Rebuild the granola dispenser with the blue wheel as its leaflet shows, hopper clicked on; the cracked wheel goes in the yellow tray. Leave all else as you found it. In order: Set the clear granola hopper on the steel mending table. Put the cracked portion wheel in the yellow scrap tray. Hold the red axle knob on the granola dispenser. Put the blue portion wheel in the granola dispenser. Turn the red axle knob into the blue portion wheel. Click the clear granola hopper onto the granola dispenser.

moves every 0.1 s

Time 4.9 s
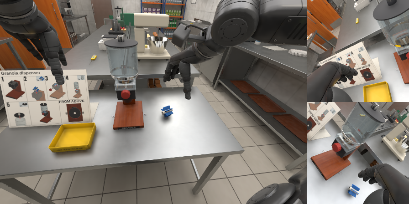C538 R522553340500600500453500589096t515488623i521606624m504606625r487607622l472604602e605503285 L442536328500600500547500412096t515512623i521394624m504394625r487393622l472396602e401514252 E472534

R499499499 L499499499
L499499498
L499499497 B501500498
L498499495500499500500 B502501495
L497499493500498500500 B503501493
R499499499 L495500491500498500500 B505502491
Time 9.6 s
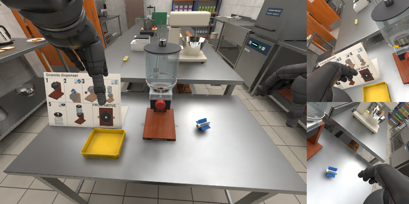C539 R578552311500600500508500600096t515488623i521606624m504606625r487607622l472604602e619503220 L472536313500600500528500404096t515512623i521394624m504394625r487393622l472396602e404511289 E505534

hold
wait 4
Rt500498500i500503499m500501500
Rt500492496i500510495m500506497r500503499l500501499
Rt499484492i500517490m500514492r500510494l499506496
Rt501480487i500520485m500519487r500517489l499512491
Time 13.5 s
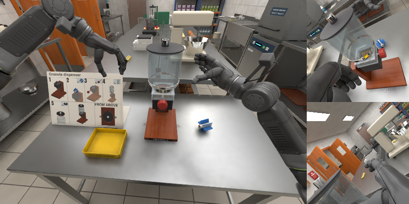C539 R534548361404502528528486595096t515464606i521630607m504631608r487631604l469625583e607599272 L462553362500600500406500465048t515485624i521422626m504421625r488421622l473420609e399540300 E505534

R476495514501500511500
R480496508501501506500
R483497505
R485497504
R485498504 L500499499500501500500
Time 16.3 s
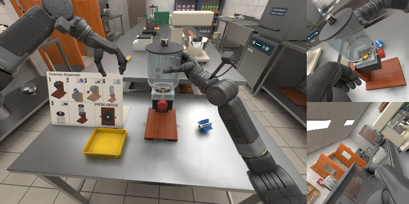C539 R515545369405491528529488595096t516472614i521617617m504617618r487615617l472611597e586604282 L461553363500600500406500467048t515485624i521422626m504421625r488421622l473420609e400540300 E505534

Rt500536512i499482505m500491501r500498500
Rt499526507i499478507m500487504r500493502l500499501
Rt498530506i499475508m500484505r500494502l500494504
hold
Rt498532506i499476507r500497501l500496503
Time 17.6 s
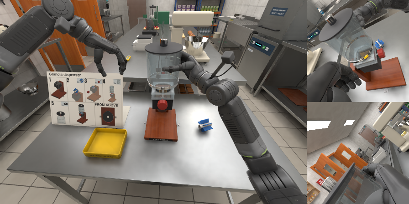C539 R515544369405491529530488595096t516479618i522613619m504613621r488612617l471606601e586604283 L461553363500600500406500467048t515485624i521422626m504421625r488421622l473420609e400540300 E505534

R500495499
R500494499t496536506i499476507m500485504r500496502l501496502
R500492498r500495502l500497502
R501490498
R501487498t499536507i500477506r501494502
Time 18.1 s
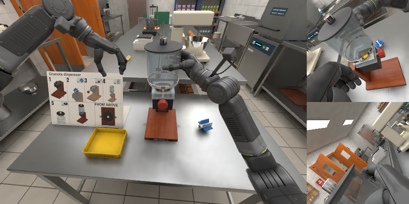C539 R515542369405491529530489595096t512478618i520612621m503612622r487611619l471605602e585603283 L461553362500600500406500467048t515485624i521422626m504421625r488421622l473420609e400540300 E505534

R501486498i500478506l501495503
R501491498
Rt502536507r501494502l500495503
hold
Ri500479505m501487502l500494503
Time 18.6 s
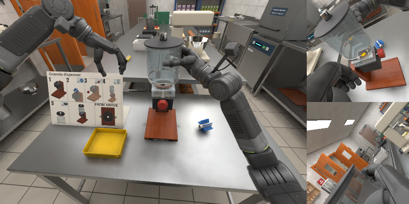C539 R515539369404491528529488595096t515478618i520612621m503612622r487610619l471604603e586601285 L461553362500600500406500467048t515485624i521422626m504421625r488421622l473420609e400540300 E505534

hold
R500493498r501493502
R501485498l500497501e502491506
R509480500500502501500
R525481503500506501500
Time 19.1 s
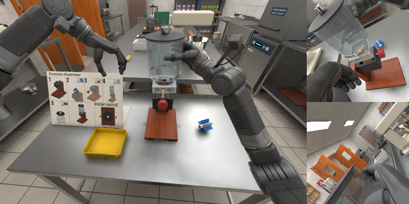C539 R517534369405491530531489594096t516478619i520612621m503612622r487610619l471603603e587599286 L461553362500600500406500467048t515485624i521422626m504421625r488421622l473420609e400540300 E505534

R539488506500510501500t498535506i500479506l500498501
R548497507500512502500
R549507507501512502500
R549513507502512502500t497534506r501492503l500497502
R547517507502512501500e513513481
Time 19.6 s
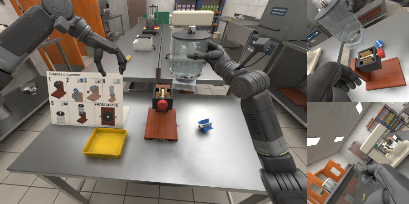C539 R542537375414488549551488586096t515479619i520613621m503613622r487611619l471604602e592602281 L461553362500600500406500467048t515485624i521422626m504421625r488421622l473420609e400540300 E505534

R546521507502511501500
R544524507503511501500t498533506i500480506m502487502r501489503l500494503
R542527506504510501500
R539530506503509500500
R538533507503507500500
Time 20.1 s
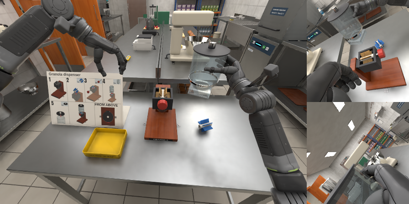C539 R565552379424485563565485574096t515478619i520612621m503612622r487610620l471603603e597609270 L461553362500600500406500467048t515485624i521422626m504421625r488421622l473420609e400540300 E505534

R537534507502506501500
R536536507501505501500
R535536507500504501500
R534536507t497532506i500481505l500494503
R534536508498501501500
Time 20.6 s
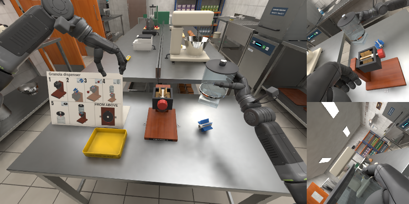C539 R584572384428484568570485570096t515478619i520612621m503612622r487610620l471603603e606608261 L461553362500600500406500467048t515485624i521422626m504421625r488421622l473420609e400540300 E505534

R534535508497501501500
R533535507497500501500
R532535506496500501500
R526531505496500501500r501489503
R514525502
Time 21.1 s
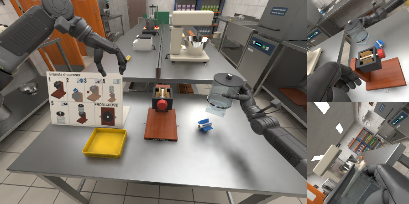C539 R599591388429487569570491571096t515478619i520612621m503612622r487610620l471603603e618594260 L461553362500600500406500467048t515485624i521422626m504421625r488421622l473420609e399540300 E505534

R505518500
R499513500
R498511500r501488504
R498510499
R499507498
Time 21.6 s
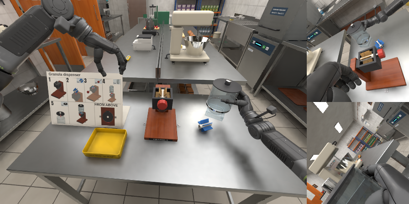C539 R600599388429488569570491571096t515478619i520612621m503612622r487610621l471603603e617595262 L461553362500600500406500467048t515485624i521422626m504421625r488421622l473420609e400540300 E505534

R499502499500500500500i501482505m501488502r501485504l501494503
hold
R499498499
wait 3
R499498499
R498498499
hold
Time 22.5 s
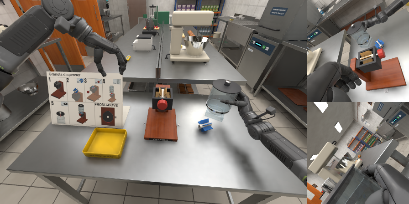C539 R600599388429488569570491571096t515478619i521612621m503612622r487610621l471603603e617595262 L461553362500600500406500467048t515485624i521422626m504421625r488421622l473420609e400540300 E505534

hold
Rt495532506i500483505r501485504l500493503
hold
Rt499523506i500487504m501491501r501489503l500495502
R499499499t499508503i500496502m500497501r500496501l500499501
Rt500499500i500501500m500501500r500501500l500501500
R499500499t500499499i500501499m500502499r500502499l500502499
Rt500499498i500501498m500502498r500502499l500502499
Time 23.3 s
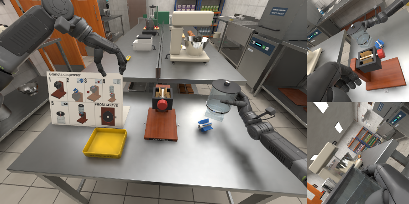C539 R600599388429487569570491571096t516476618i521614620m503614622r487612620l471604602e617595262 L461553363500600500406500467048t515485624i521422626m504421625r488421622l473420609e400540300 E505534

Rt500498498i500502498m500502498r500502498l500503498
R499499499t499496497i500506496m500505496r500506495l500507495
R499498499t497492494i500510493m501510493r501509493l500512490
R501497498t497494495i500507494m501508494r501508494
R505498494t500498497r501508494
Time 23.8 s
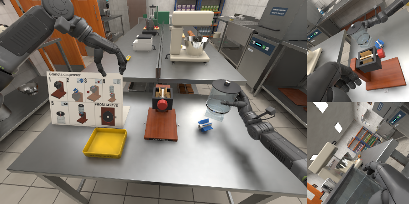C539 R600599388429488569570491571096t513468612i521623613m504623614r488621613l472614595e617595262 L461553363500600500406500467048t515485624i521422626m504421625r488421622l473420609e400540300 E505534

R509500489t502501500r500504497l500504496
R514501484l500504496
R518501482
R516501483
R511501487l499504496
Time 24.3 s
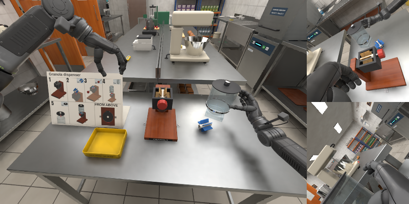C539 R608600380429488569570491571096t515470612i521623612m504624614r488624610l472616593e621593256 L461553363500600500406500467048t515485624i521422626m504421625r488421622l473420609e400540301 E505534

R505500493i500500501
Rl499504496
hold
hold
hold
R500492498499500497500t500505503i500494504m500495504r500494504l500494506
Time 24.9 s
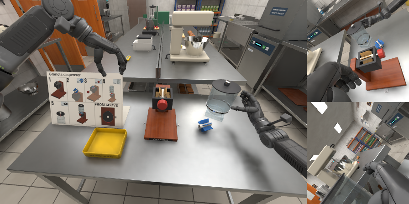C539 R609601380429488569570491571096t515470612i521623613m504624614r488624610l471619591e622593255 L461553363500600500406500467048t515485624i521422626m504421625r488421622l473420609e400540301 E505534

R501483496498500493500t500510506i500488508m500489508r500488508l501489510
R501472493497500489500t500511507i501487508m500488508r500488508l500488509
R500465491495500485500t500508505i501488507m500488507r500488507l500489507
R498462490495501482500t500505503i500489506m500488505r500488504l500491506
R494463489495501481500t500503502i500490504m500488503r500489503l500492505
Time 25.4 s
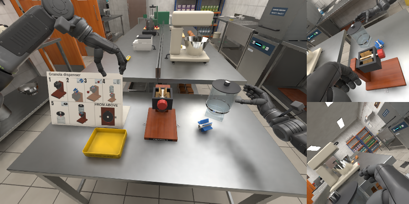C539 R609588377429508570568481571096t515482620i521607623m504608624r488607621l472603603e629583249 L461553363500600500406500467048t515485624i521422626m504421625r488421622l473420609e400540301 E505534

R487466488496501481500t500505503i500490502m500489501r500490501
R481468488497502481500t500508503i500491500m500489500r500488500l500496502
R473475487499502480500t500512503i500489500m500488500r500488500l501493503e501503493
R467480486500502480500t500512502i500489500m500488500r500489500l501490503
R460486485502503481500t500511501i500494500m500495500r500495500
